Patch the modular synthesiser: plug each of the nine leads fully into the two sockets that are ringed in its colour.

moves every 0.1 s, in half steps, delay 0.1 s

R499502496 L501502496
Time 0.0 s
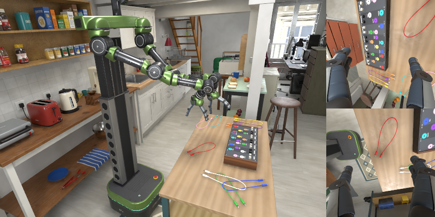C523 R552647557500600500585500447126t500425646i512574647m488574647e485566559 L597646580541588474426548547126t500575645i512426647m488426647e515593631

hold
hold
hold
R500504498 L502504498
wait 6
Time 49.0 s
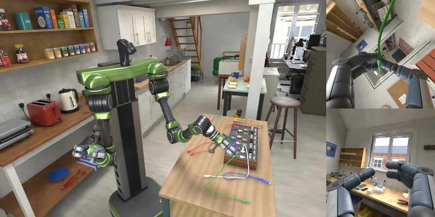C523 R421606402504450414403478509021t500481629i512518631m488518631e402694511 L582644441552516416551573545002t500508625i512488629m488489630e513675542

L492430507437460531500
L492432507438460533500
L491430505438462533500
L492430507438462533500
L491430508439462534500
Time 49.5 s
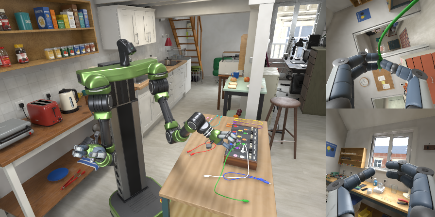C523 R421606402504450414403478509021t500481629i512518631m488518631e402694511 L581629442572496431522596518002t500508625i512488629m488489630e511672537

L491430508437462535500
L491430508438464537500
L488432507438464537500
L485432511438464537500
L478436515439464539500
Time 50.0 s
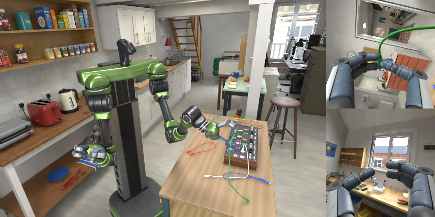C523 R421606402504450414403478509021t500481629i512518631m488518631e402694511 L579615444589492455498597478002t500508625i512489629m488489630e510665529

L472440520439466539500
L466446526438468540500
L463448528438470540500
L462448531439470542500
L462450531439470542500
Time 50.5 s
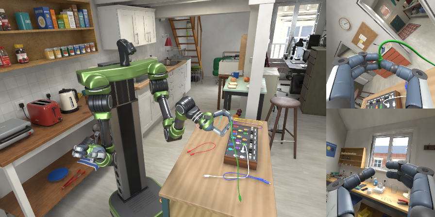C523 R421606402504450414403478509021t500481629i512518631m488518631e402694511 L573603448597504478483576437002t500508625i512489630m488489630e507658521

L464450530439470543500
L464450530439470543500
L466452529439472543500
L467454528441474542500
L469456527445476540500
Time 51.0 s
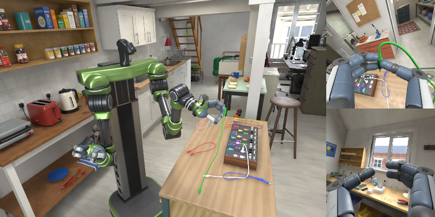C523 R421606402504450414403478509021t500481629i512518631m488518631e402694511 L565594454596527491481537409002t500508625i512489630m488489630e506649515

L473462525453480535500
L478470522461482529500
L486480515474488519500
hold
hold
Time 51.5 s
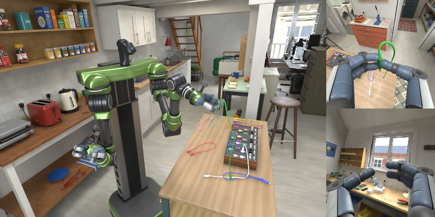C523 R421606402504450414403478509021t500481629i512518631m488518631e402694511 L561588457590543493487510401002t500508625i512489630m488489630e506643511

hold
hold
hold
hold
hold
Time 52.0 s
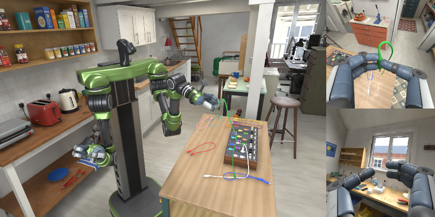C523 R421606402504450414403478509021t500481629i512518631m488518631e402694511 L561588457590543493488509401002t500508625i512489630m488489630e506643511

L501502506
hold
hold
hold
hold
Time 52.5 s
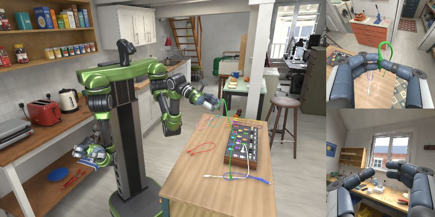C523 R421606402504450414403478509021t500481629i512518631m488518631e402694511 L561588458590543493488509401002t500508625i512489630m488489630e506643511

hold
hold
hold
hold
hold
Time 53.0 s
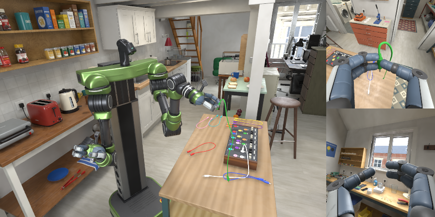C523 R421606402504450414403478509021t500481629i512518631m488518631e402694511 L561588458590543493488509401002t500508625i512489630m488489630e506643511

hold
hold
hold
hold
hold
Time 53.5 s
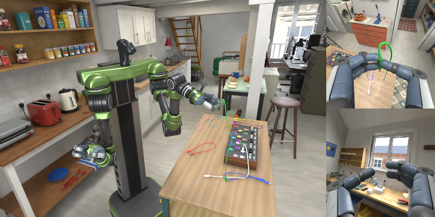C523 R421606402504450414403478509021t500481629i512518631m488518631e402694511 L561588458590543493488509401002t500508625i512489630m488489630e506643511

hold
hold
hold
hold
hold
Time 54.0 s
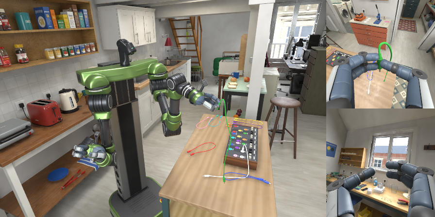C523 R421606402504450414403478509021t500481629i512518631m488518631e402694511 L561588458590543493488509401002t500508625i512489630m488489630e506643511

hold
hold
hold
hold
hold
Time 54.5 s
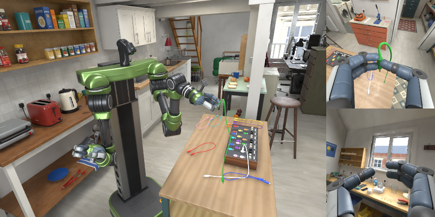C523 R421606402504450414403478509021t500481629i512518631m488518631e402694511 L561588458590543493488509401002t500508625i512489630m488489630e506643511

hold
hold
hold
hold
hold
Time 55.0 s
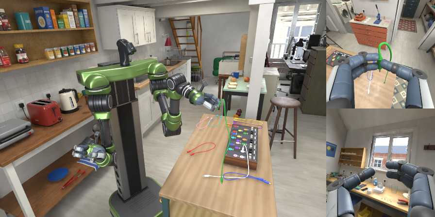C523 R421606402504450414403478509021t500481629i512518631m488518631e402694511 L561588458590543493488509401002t500508625i512489630m488489630e506643511

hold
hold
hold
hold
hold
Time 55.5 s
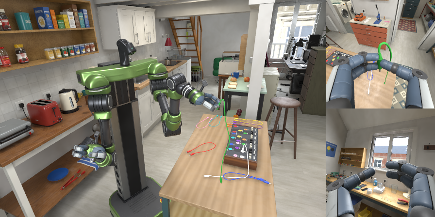C523 R421606402504450414403478509021t500481629i512518631m488518631e402694511 L561588458590543493488509401002t500508625i512489630m488489630e506643511

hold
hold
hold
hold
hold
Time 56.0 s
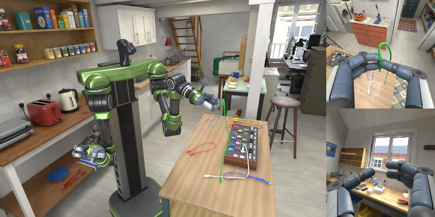C523 R421606402504450414403478509021t500481629i512518631m488518631e402694511 L561588458590543493488509401002t500508625i512489630m488489630e506643511

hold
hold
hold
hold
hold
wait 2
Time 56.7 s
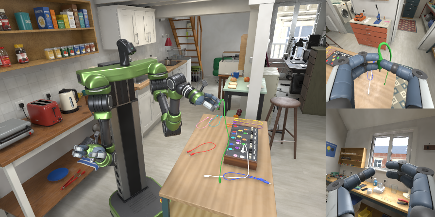C523 R421606402504450414403478509021t500481629i512518631m488518631e402694511 L561588458590543493488509401002t500508625i512489630m488489630e506643511

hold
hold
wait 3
B496503501
B487508502
B475516504
